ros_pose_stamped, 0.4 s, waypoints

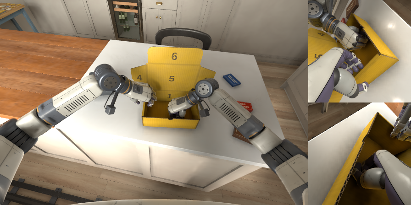R 488 -103 -7, -6 -4 -100, 7 100 -5, 0, tips 34 65 101, 21 42 63, 5 40 64, -10 38 59, -22 38 55. L 523 47 79, 34 -1 -94, 7 100 2, 33, tips 15 -23 124, 21 -71 125, 4 -71 125, -13 -72 122, -27 -74 109. Base. Head 0 52. Camera 122 0 592, 62 0 -79, 0 -100 0
right_pose: {position: {x: 0.4880, y: -0.1031, z: -0.0066}, orientation: {x: -0.034, y: -0.999, z: 0.023, w: 0.027}}
right_gripper: {position: 0.0000}
right_thumb: {thumb_x: 0.0342, thumb_y: 0.0653, thumb_z: 0.1013}
right_index: {index_x: 0.0209, index_y: 0.0419, index_z: 0.0635}
right_middle: {middle_x: 0.0050, middle_y: 0.0403, middle_z: 0.0640}
right_ring: {ring_x: -0.0098, ring_y: 0.0382, ring_z: 0.0585}
right_little: {little_x: -0.0221, little_y: 0.0377, little_z: 0.0547}
left_pose: {position: {x: 0.5230, y: 0.0468, z: 0.0794}, orientation: {x: 0.036, y: 0.984, z: 0.001, w: 0.172}}
left_gripper: {position: 0.0329}
left_thumb: {thumb_x: 0.0149, thumb_y: -0.0230, thumb_z: 0.1242}
left_index: {index_x: 0.0213, index_y: -0.0710, index_z: 0.1251}
left_middle: {middle_x: 0.0040, middle_y: -0.0709, middle_z: 0.1248}
left_ring: {ring_x: -0.0129, ring_y: -0.0718, ring_z: 0.1219}
left_little: {little_x: -0.0274, little_y: -0.0737, little_z: 0.1092}
base: {forward: 0.0000, left: 0.0000, turn_left: 0.000}
head: {pan: -0.001, tilt: 0.908}

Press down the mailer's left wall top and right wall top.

right_pose: {position: {x: 0.4867, y: -0.1058, z: -0.0190}, orientation: {x: -0.029, y: -0.999, z: 0.033, w: 0.027}}
right_thumb: {thumb_x: 0.0338, thumb_y: 0.0546, thumb_z: 0.1124}
right_index: {index_x: 0.0209, index_y: 0.0417, index_z: 0.0635}
right_middle: {middle_x: 0.0050, middle_y: 0.0402, middle_z: 0.0639}
right_ring: {ring_x: -0.0093, ring_y: 0.0375, ring_z: 0.0586}
right_little: {little_x: -0.0218, little_y: 0.0370, little_z: 0.0548}
left_pose: {position: {x: 0.5130, y: 0.0488, z: 0.1034}, orientation: {x: 0.041, y: 0.998, z: 0.028, w: -0.038}}
left_gripper: {position: 0.0417}
left_thumb: {thumb_x: 0.0149, thumb_y: -0.0185, thumb_z: 0.1242}
left_index: {index_x: 0.0213, index_y: -0.0754, index_z: 0.1251}
left_middle: {middle_x: 0.0040, middle_y: -0.0753, middle_z: 0.1248}
left_ring: {ring_x: -0.0129, ring_y: -0.0750, ring_z: 0.1219}
left_little: {little_x: -0.0274, little_y: -0.0768, little_z: 0.1092}
base: {forward: 0.0002, left: 0.0006, turn_left: 0.000}
